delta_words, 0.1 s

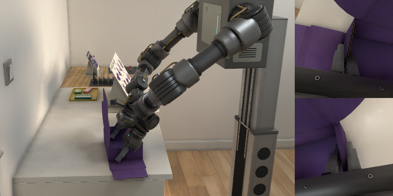R -152 711 1621, -56 82 -12, -19 1 98, 13. L -109 726 1418, -57 81 -11, -19 0 98, 2. Base. Camera 745, 0 31 95, 100 -1 0

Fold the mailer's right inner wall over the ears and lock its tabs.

R left 4 down 8 away 2 tipaway 0 close 4 L right 2 down 16 near 1 cw 1 tipright 1 close 2 B500500500
